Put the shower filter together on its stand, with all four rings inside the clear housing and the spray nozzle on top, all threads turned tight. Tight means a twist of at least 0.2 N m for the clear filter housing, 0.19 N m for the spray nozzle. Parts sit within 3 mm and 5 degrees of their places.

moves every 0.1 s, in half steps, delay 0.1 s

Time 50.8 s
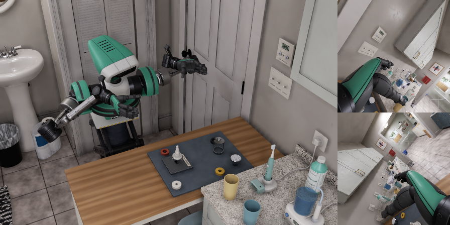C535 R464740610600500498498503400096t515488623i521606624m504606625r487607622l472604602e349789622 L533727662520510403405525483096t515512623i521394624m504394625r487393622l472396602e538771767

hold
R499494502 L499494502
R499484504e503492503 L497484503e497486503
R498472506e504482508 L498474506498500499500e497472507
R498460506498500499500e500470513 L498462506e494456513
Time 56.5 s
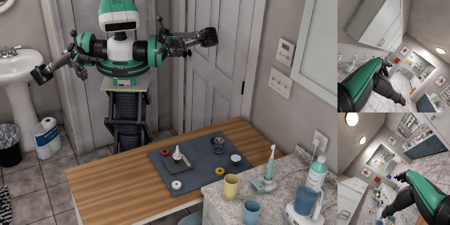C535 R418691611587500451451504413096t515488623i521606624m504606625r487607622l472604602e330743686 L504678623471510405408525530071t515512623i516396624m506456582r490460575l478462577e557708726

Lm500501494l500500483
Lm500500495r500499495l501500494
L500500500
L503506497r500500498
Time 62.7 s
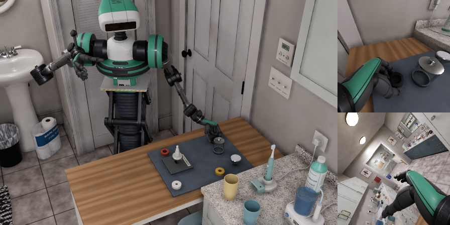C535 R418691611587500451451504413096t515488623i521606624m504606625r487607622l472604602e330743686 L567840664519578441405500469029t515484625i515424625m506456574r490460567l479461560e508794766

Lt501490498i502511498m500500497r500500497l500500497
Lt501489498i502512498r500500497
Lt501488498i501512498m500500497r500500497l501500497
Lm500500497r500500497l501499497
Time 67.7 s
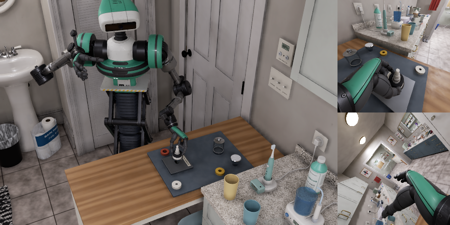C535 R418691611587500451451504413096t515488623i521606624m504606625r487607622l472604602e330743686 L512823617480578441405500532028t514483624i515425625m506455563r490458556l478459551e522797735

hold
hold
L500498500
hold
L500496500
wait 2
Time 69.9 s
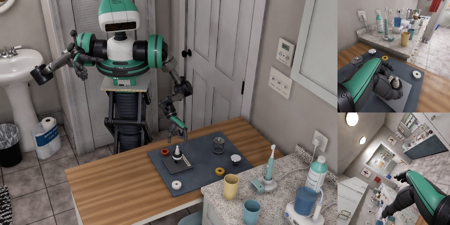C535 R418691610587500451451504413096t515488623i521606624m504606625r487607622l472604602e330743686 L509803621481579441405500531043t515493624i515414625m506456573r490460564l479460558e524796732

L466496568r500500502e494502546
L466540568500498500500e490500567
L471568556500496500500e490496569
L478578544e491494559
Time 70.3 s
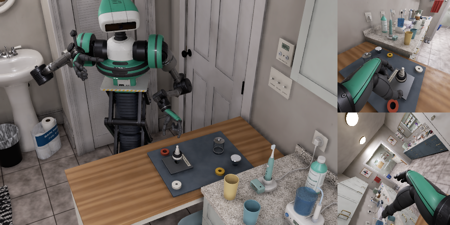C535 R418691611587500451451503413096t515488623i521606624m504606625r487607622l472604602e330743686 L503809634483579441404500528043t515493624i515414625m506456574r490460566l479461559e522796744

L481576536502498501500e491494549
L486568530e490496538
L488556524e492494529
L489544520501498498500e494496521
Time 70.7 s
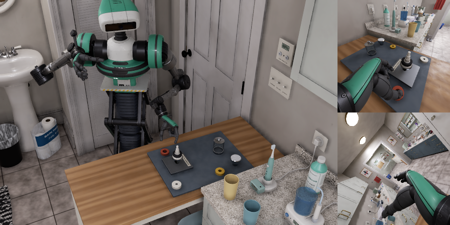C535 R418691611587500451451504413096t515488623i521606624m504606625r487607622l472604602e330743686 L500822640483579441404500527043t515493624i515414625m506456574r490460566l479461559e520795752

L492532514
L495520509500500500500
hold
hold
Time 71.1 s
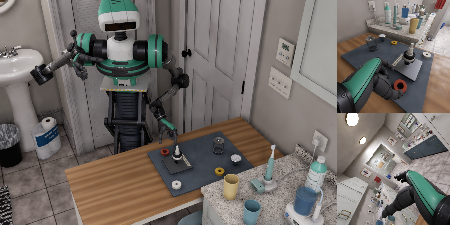C535 R418691611587500451451504413096t515488623i521606624m504606625r487607622l472604602e330743686 L498829643484579441404500527043t515493624i515414625m506456574r490460566l479461559e519794755

L500500500
hold
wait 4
L493516492
L486532486
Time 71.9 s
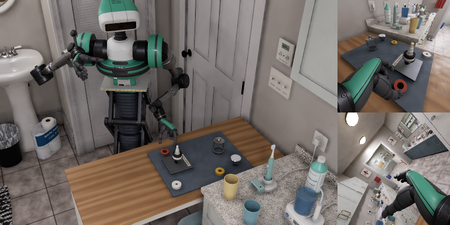C535 R418691611587500451451504413096t515488623i521606624m504606625r487607622l472604602e330743686 L498829643484579441404500527043t515493624i515414625m506456574r490460566l479461559e519794755

L486538486
L488538490
L494532495
L498524499
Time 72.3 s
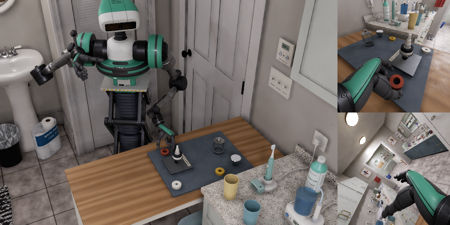C535 R418691610587500451451504413096t515488623i521606624m504606625r487607622l472604602e330743686 L495838640484579441404500527043t515493624i515414625m506456574r490460566l479461559e515797753

L500512500
hold
L500500500
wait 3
Lt500495500i500506500
Lt500489500i500512500
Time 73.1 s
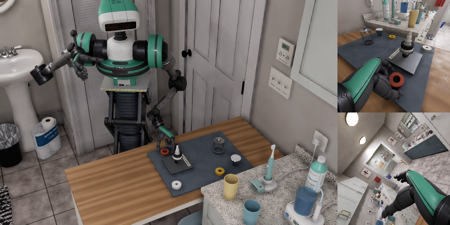C535 R418691611587500451451504413096t515488623i521606624m504606625r487607622l472604602e330743686 L495840640484579441404500527043t515493624i515414625m506456574r490460566l479461559e515797753

Lt500489500
Lt500491500i500505500
Lt500502500
Lt501499500i501505500m500500499
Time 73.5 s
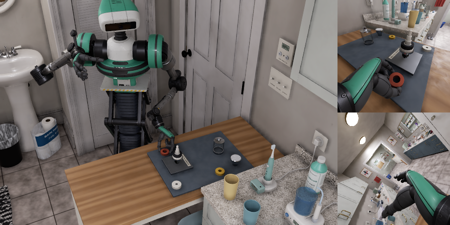C535 R418691611587500451451504413096t515488623i521606624m504606625r487607622l472604602e330743686 L495840640484579441404500527029t515484625i515424625m506456574r490460566l479461559e515797753

Lt500494499i501510499m500500497r500500497l500500498
Lt500490498i501511498
Lt500489498m500500497r500500497l501500497
Lt501487498i501512498m500500497r500500497
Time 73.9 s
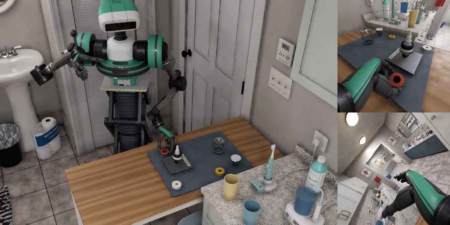C535 R418691611587500451451504413096t515488623i521606624m504606625r487607622l472604602e330743686 L495840640484579441404500527029t515485624i515426625m506456571r490460563l478460557e515797753

Lm500500497r500500497l501499498
Lm500500497r500500497l500500498
Lm500500497r500500497l500500498
L500488500e508498496
L503470497m500500497r500499498l500499498e512498494
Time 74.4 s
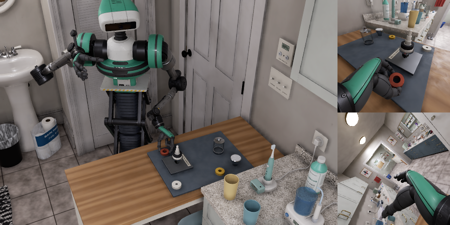C535 R418691611587500451451504413096t515488623i521606624m504606625r487607622l472604602e330743686 L495840640484579441404500527028t515484624i515426625m506456567r490460560l479460554e515797753

L506448492e512498492
L513428484499502502500e514498486
L515416478499504502500m500499498r499499499l500499498e515498478
L518410474500504500500e515500468
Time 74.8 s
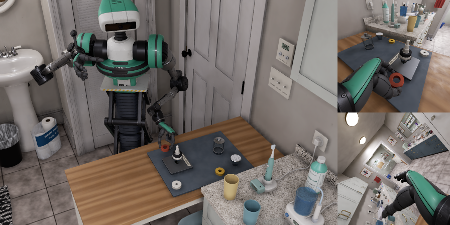C535 R418691611587500451451504413096t515488623i521606624m504606625r487607622l472604602e330743686 L497827638483579441404500528028t515484624i515426625m506456564r490459558l479459552e518797749

L522410469e515502458
L527414463500502500500r500499499e514502450
L534428455500504500500e514500444
L539450449e513498446
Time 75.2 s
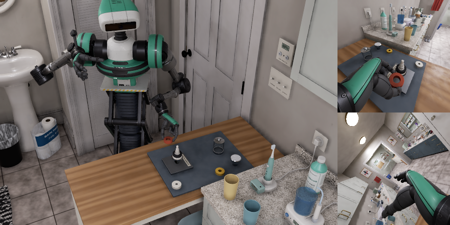C535 R418691611587500451451504413096t515488623i521606624m504606625r487607622l472604602e330743686 L502808631481579442405500530029t515484624i515426625m506455563r490458557l478458551e522797739

L540474447500502500500e512498453
L536490452e509496463
L528504461
L518510474
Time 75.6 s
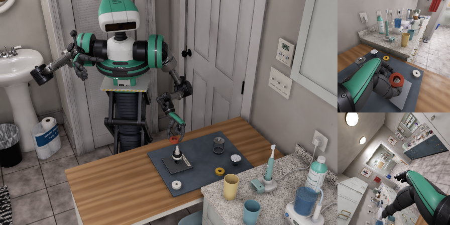C535 R418691610587500451451504413096t515488623i521606624m504606625r487607622l472604602e330743686 L510803620481579442405499531029t515484624i515426625m506455563r490458556l478458551e523796730

L510510488
L504504495
hold
hold
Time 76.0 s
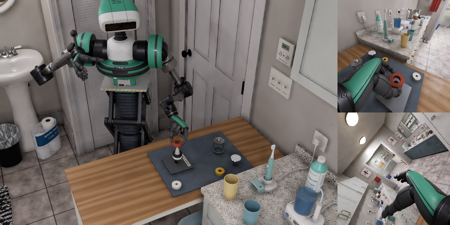C535 R418691611587500451451504413096t515488623i521606624m504606625r487607622l472604602e330743686 L512805617481579442405500531029t515484624i515426625m506455563r490458556l478458551e523796730

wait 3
L499500502
hold
hold
L500500500
L500500500500502500500
hold
hold
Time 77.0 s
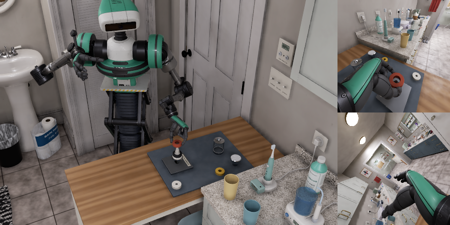C535 R418691611587500451451504413096t515488623i521606624m504606625r487607622l472604602e330743686 L512805617480579442405500532029t515484624i515426625m506455563r490458556l478458551e523796730

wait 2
L500500500
L501504498
L501514498
L500524500
L502530501
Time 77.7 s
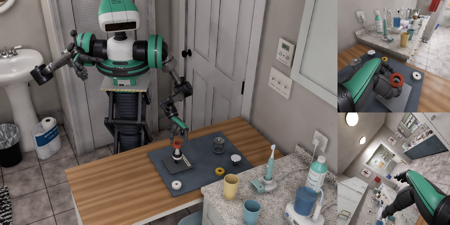C535 R418691611587500451451504413096t515488623i521606624m504606625r487607622l472604602e330743686 L512808617480579442405500532029t515484624i515426625m506455563r490458556l478458551e523796731

L502534501
L499532502
L499528502e499500507
L500522500e502500504
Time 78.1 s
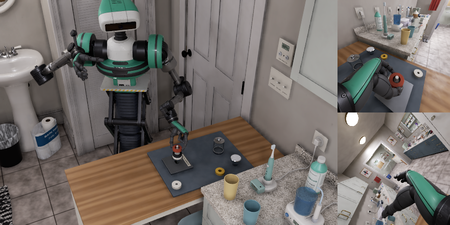C535 R418691611587500451451504413096t515488623i521606624m504606625r487607622l472604602e330743686 L512815617480579442405500532029t515484624i515426625m506455563r490458556l478458551e522797733

L500518500e500500503
L500514500
L500510500
hold
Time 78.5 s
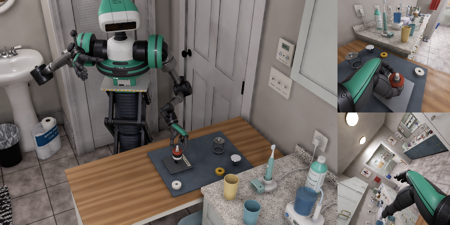C535 R418691611587500451451504413096t515488623i521606624m504606625r487607622l472604602e330743686 L512818617480579442405500532029t515484624i515426625m506455563r490458556l478458551e522797734

hold
hold
Lt500494499i500506499
Lt500499500i500500501
Lt500501500i500499500
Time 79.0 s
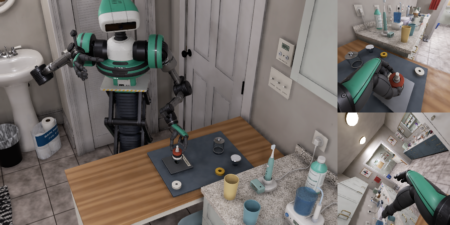C535 R418691611587500451451504413096t515488623i521606624m504606625r487607622l472604602e330743686 L512819617480579442405500532029t515485624i515426625m506455563r490458556l478458551e522797734

Lt500502500i500499500
L500500500t500502500i500498499
L500496500t500503500i500497500
L500480500t500508500i500490500m500501504r500500503l500501503
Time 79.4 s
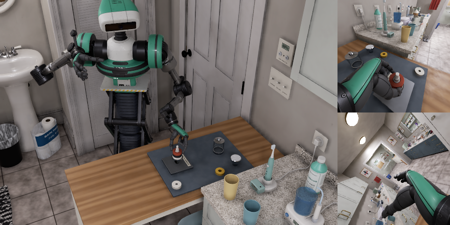C535 R418691611587500451451504413096t515488623i521606624m504606625r487607622l472604602e330743686 L512819617480579442405500532033t515487624i515423625m506455563r490458556l478458551e522797734

L503458500500498500500t500506500m500501506r500501504
L508436499500494500500m500500507r500503505l501502506
L518422497497490500500m500500506r500501505e508494471
L540424491497488500500m500500505r500500504l500500503
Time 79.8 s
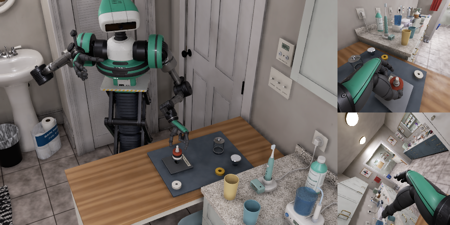C535 R418691611587500451451504413096t515488623i521606624m504606625r487607622l472604602e330743686 L514808617482579441404500529043t515493624i514414625m506456569r490460561l479460555e523797730

L562436486500488500500m500500504r500499503l500500502
L581458483500488500500r500500502l500500502
L592482481497488500500m500500501r500500502e522486489
L593506483497488500500e520488498
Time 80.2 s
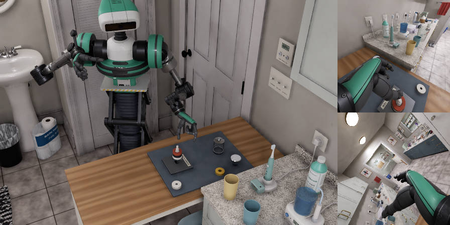C535 R418691611587500451451504413096t515488623i521606624m504606625r487607622l472604602e330743686 L526797614487578439402500521043t515493624i514414625m506456574r490459565l478461558e525795725

L591526483497488500500r500500501e513492500
L582544484498486499500e503496503
L574560485498486499500e499500502
L567570487496486499500e494504501
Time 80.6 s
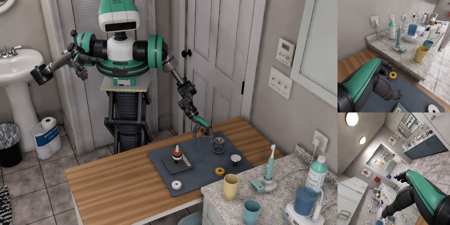C535 R418691611587500451451503413096t515488623i521606624m504606625r487607622l472604602e330743686 L548803610493577437401500511043t515493624i514414625m506456574r490460566l478461559e528793725

L563576489496486499500
L554572490498488499500
L549564490498490499500
L542554493498492499500
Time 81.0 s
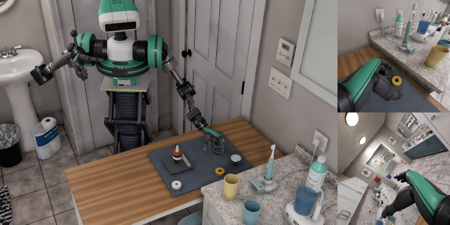C535 R418691611587500451451504413096t515488623i521606624m504606625r487607622l472604602e330743686 L561818607499576435400500502043t515493624i514414625m506456574r490460566l478461559e527794723

L533546494498494499500
L525534494
L518524497500498500500
L508512499
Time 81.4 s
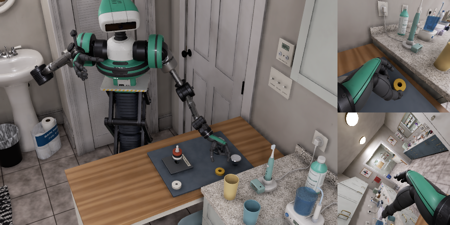C535 R418691611587500451451504413096t515488623i521606624m504606625r487607622l472604602e330743686 L568828606501576435400500498043t515493624i514414625m506456574r490460566l478461559e526794721

hold
L500500500
hold
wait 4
L495516491
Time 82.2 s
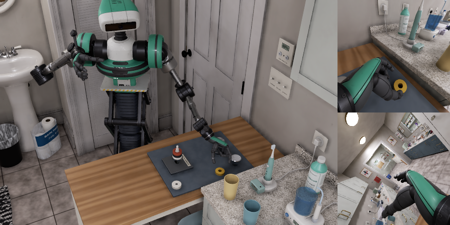C535 R418691611587500451451504413096t515488623i521606624m504606625r487607622l472604602e330743686 L569829605501576435400500498043t515493624i514414625m506456574r490460566l478461559e526794721

L489532478e493500479
L489540478
L494538485
L496534492
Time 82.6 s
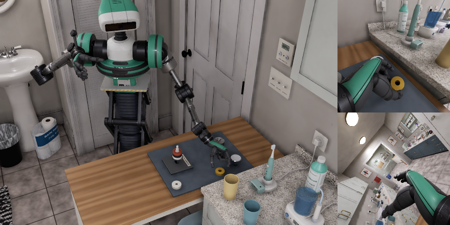C535 R418691610587500451451504413096t515488623i521606624m504606625r487607622l472604602e330743686 L567835602501576435400500498043t515493624i514414625m506456574r490460566l478461559e523794716

L497524497
L498512499
hold
L500500500500502500500
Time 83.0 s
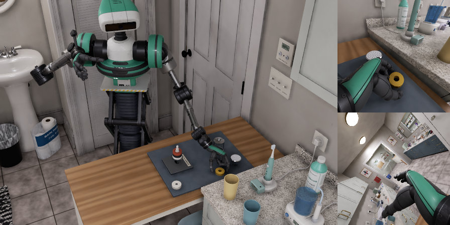C535 R418691611587500451451504413096t515488623i521606624m504606625r487607622l472604602e330743686 L567840601501576435400500498043t515493624i514414625m506456574r490460566l478461559e522795715

hold
hold
L502498501t500497500i501502500
L502496501500498500500t500491500i501508500
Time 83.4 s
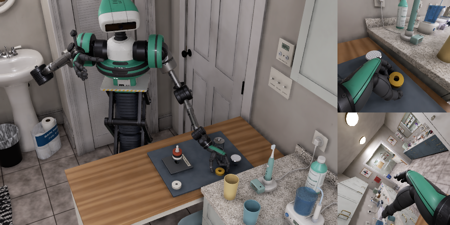C535 R418691611587500451451504413096t515488623i521606624m504606625r487607622l472604602e330743686 L567840601501576435400500499043t515493624i515414625m506456574r490460566l478461559e522795715

Lt500487500i500512500
Lt500498500i500502500
Lt500494500i500505500m500500499r500500499
Lt501490499i501509499m500500497r500500497l501500497
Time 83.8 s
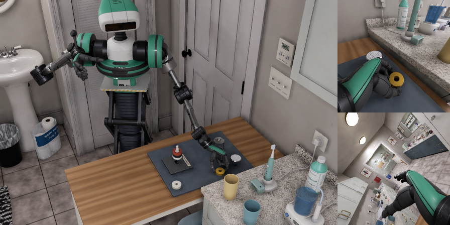C535 R418691611587500451451504413096t515488623i521606624m504606625r487607622l472604602e330743686 L567840601501576435400500498031t515485624i515422626m506456574r490460566l478461559e522795715

Lt501488499i501512499
Lt501500500i500502500m500500501r500500501l500500501
Lt500496500i500506499m500500501r500500501l500500501
Lt500491499i501511498m500500498r500499498l500500499
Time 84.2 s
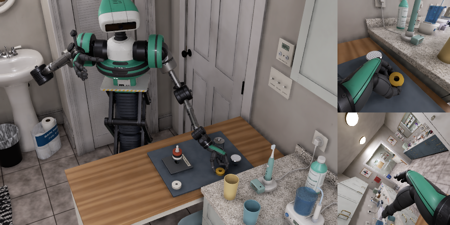C535 R418691611587500451451504413096t515488623i521606624m504606625r487607622l472604602e330743686 L567840601501576435400500498028t516483624i515424626m506456572r490460564l479461558e522795715

Lt500489498r500500497
Lt500487498i501512498m500500497r500500497l501499498
Lm500500497r500500497l501499498
Lm500500497l501499498
L497488500m500500497r500500497l500500498
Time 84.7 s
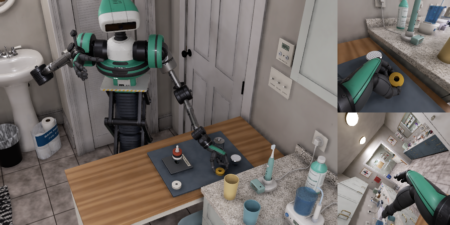C535 R418691611587500451451504413096t515488623i521606624m504606625r487607622l472604602e330743686 L567840601501576435400500498027t515483624i515425625m506456568r490459561l479460555e522795715

L492470501500502500500
L482450506500504500500m500500497r500499497l500500498
L468434511500508500500
L459424513500512500500e519494531
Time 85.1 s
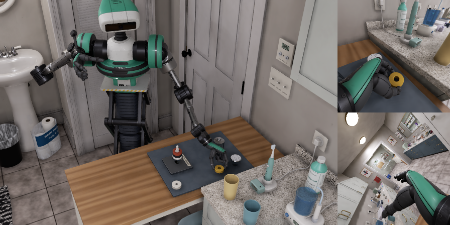C535 R419691610587500451451504413096t515488623i521606624m504606625r487607622l472604602e330743686 L564832602500576435400500500027t515483624i515425625m506456565r490459558l479460553e524795719

L450420514500514500500m500499498r499499499l500499499e523492529
L443420516502516501500
L439424518500516503500
L434430519499516502500
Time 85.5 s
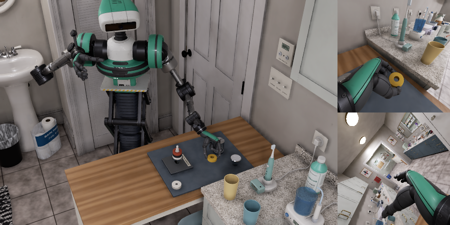C535 R418691611587500451451504413096t515488623i521606624m504606625r487607622l472604602e330743686 L553815605493576435401500511027t515483624i515425625m506455563r490458557l478459552e527794724

L424444521500516500500
L416458525500514500500e499502517
L410474525500514500500e495504519
L410486525500514500500e491506518
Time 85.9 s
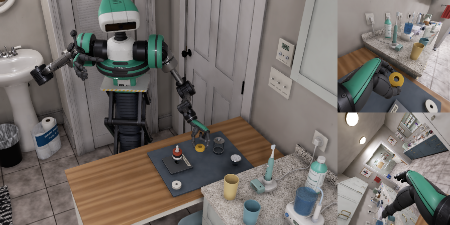C535 R418691611587500451451504413096t515488623i521606624m504606625r487607622l472604602e330743686 L538804609487575436402500520027t515483624i515425625m506455563r490458557l478458552e527794727

L416496525502514501500
L427500521502512501500
L441504516500510500500
L454506512499506502500
